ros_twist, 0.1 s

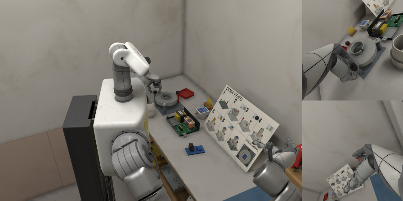R 577 -106 437, -7 97 -24, 99 4 -12, 104, tips 9 -10 133, 25 112 135, 7 113 135, -11 113 131. L 180 828 93, -1 -1 -100, -100 2 1, 20, tips 14 -25 134, 16 -76 135, 7 -47 80, -11 -44 71. Base. Camera 145 -897 1165, 0 83 -55, 100 -3 -4

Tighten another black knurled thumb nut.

right_twist: {linear: {x: 0.006, y: -0.001, z: -0.003}, angular: {x: 0.00, y: 0.00, z: 0.00}}
right_gripper: {position: 0.104}
right_thumb: {thumb_x: 0.000, thumb_y: 0.000, thumb_z: 0.000}
right_index: {index_x: 0.000, index_y: 0.000, index_z: 0.000}
right_middle: {middle_x: 0.000, middle_y: 0.000, middle_z: 0.000}
right_ring: {ring_x: 0.000, ring_y: 0.000, ring_z: 0.000}
left_twist: {linear: {x: 0.008, y: 0.006, z: 0.000}, angular: {x: -0.01, y: 0.01, z: 2.00}}
left_gripper: {position: 0.020}
left_thumb: {thumb_x: 0.000, thumb_y: 0.000, thumb_z: 0.000}
left_index: {index_x: 0.000, index_y: 0.000, index_z: 0.000}
left_middle: {middle_x: 0.000, middle_y: 0.000, middle_z: 0.000}
left_ring: {ring_x: 0.000, ring_y: 0.000, ring_z: 0.000}
cmd_vel: {linear: {x: 0.000, y: 0.000}, angular: {z: 0.00}}
